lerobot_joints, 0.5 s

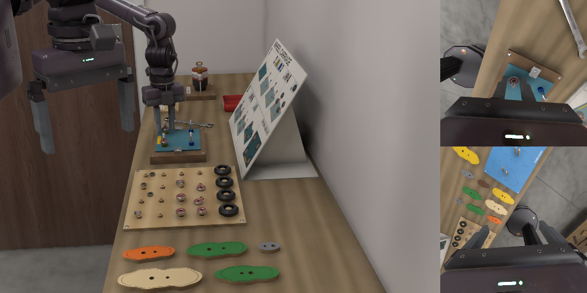R joints 157 54 -139 128 -78 33 -161, 373 -260 312, 0 0 -100, -74 -68 0, 110. L joints 84 87 -109 102 -65 -6 40, 359 461 45, 0 0 -100, 90 44 0, 28. Torso joints 827. Base. Camera 589 -914 571, -5 92 -39, 100 4 -2
{"right_j1.pos": 157.4, "right_j2.pos": 54.1, "right_j3.pos": -139.4, "right_j4.pos": 128.0, "right_j5.pos": -77.8, "right_j6.pos": 32.9, "right_j7.pos": -161.5, "right_grip.pos": 100, "left_j1.pos": 84.0, "left_j2.pos": 87.0, "left_j3.pos": -109.0, "left_j4.pos": 102.4, "left_j5.pos": -65.5, "left_j6.pos": -5.6, "left_j7.pos": 40.4, "left_grip.pos": 25, "t1.pos": 826.5, "forward.pos": 0.0, "left.pos": 0.0, "turn_left.pos": 0.0}

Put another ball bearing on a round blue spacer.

{"right_j1.pos": 157.3, "right_j2.pos": 54.0, "right_j3.pos": -139.5, "right_j4.pos": 127.9, "right_j5.pos": -77.7, "right_j6.pos": 32.9, "right_j7.pos": -161.5, "right_grip.pos": 100, "left_j1.pos": 87.1, "left_j2.pos": 87.5, "left_j3.pos": -104.5, "left_j4.pos": 106.6, "left_j5.pos": -73.2, "left_j6.pos": -5.1, "left_j7.pos": 44.5, "left_grip.pos": 25, "t1.pos": 826.5, "forward.pos": -0.2, "left.pos": 0.1, "turn_left.pos": 0.0}
